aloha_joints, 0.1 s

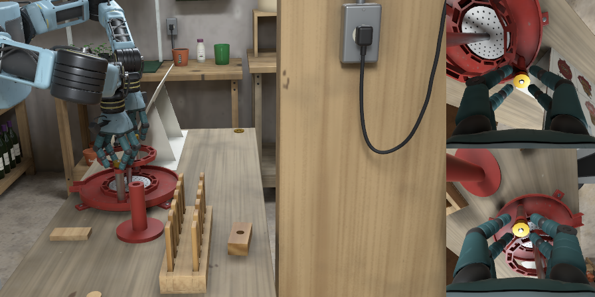R joints 81 41 -101 126 74 -81 -59, 337 -98 137, 0 0 -100, -83 56 0, 29, tips 18 -22 131, 19 23 131, -19 23 131, -19 -22 131. L joints 106 34 -125 118 90 -62 13, 381 112 138, 0 0 -100, -39 92 0, 25, tips 19 21 131, 19 -20 131, -19 -21 131, -19 21 131. Torso joints 747. Base. Camera 387 -1365 596, 16 93 -33, 98 -18 -3
[1.845, 0.597, -2.173, 2.066, 1.568, -1.075, 0.233, 0.22, 0.019, 0.021, 0.131, 0.019, -0.020, 0.131, -0.019, -0.021, 0.131, -0.019, 0.021, 0.131, 1.415, 0.717, -1.761, 2.204, 1.296, -1.407, -1.027, 0.26, 0.018, -0.022, 0.131, 0.019, 0.023, 0.131, -0.019, 0.023, 0.131, -0.019, -0.022, 0.131, 0.747, 0.000, 0.000, 0.000]

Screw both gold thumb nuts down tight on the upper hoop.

[1.836, 0.602, -2.164, 2.068, 1.558, -1.082, 0.655, 0.28, 0.019, 0.024, 0.131, 0.019, -0.024, 0.131, -0.019, -0.024, 0.131, -0.019, 0.024, 0.131, 1.440, 0.714, -1.783, 2.203, 1.309, -1.391, -1.401, 0.38, 0.018, -0.029, 0.131, 0.019, 0.029, 0.131, -0.019, 0.029, 0.131, -0.019, -0.029, 0.131, 0.747, 0.000, 0.000, 0.000]
